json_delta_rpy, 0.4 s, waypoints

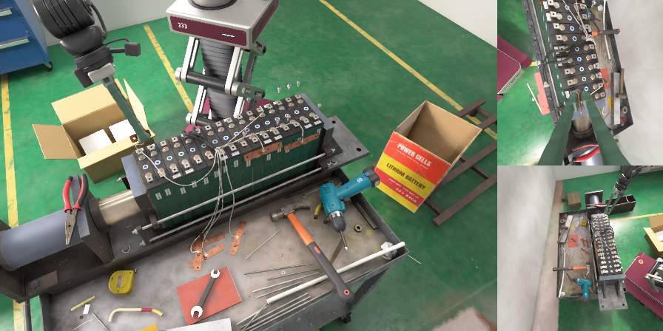R 649 123 300, 15 42 -90, 63 66 41, 3. Camera 1012 530 825, -56 -24 -80, -37 93 -1

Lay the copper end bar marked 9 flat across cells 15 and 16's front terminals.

{"arm": {"position": {"x": 1.4, "y": 1.2, "z": -6.3}, "rotation": {"roll": -0.5, "pitch": -0.5, "yaw": 1.0}, "grip": 0.00}}
